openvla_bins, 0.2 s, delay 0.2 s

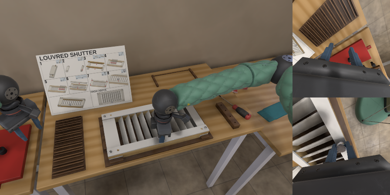R 62 164 784, -1 72 70, 11 69 -71, 28. L -427 127 689, -1 72 70, -52 59 -61, 50. Base. Camera 736, 1 -72 -70

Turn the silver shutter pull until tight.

129 128 129 128 181 179 0 128 128 128 128 128 128 116 128 128 128
